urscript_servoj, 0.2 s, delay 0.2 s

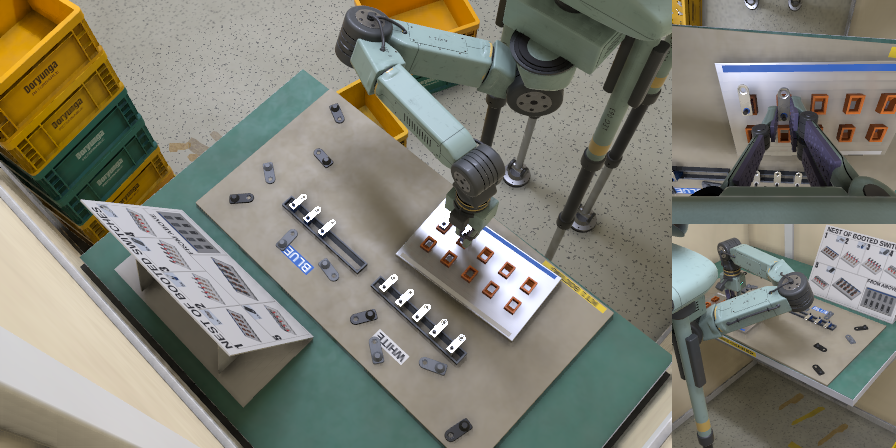R joints 58 107 -73 135 -65 90 -101, 532 78 71, 0 0 -100, -1 100 0, 14. Torso joints 619. Base. Camera 1084 375 1376, -27 -35 -90, -68 73 -8
servoj([1.0116, 1.8719, -1.2663, 2.3530, -1.1425, 1.5640, -1.7680])
rq_move(226)
set_torso([0.619])
set_base([0.000, 0.000, 0.0000])

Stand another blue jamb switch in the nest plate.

servoj([1.0120, 1.8704, -1.2698, 2.3583, -1.1478, 1.5603, -1.7648])
rq_move(239)
set_base([0.000, 0.000, 0.0001])
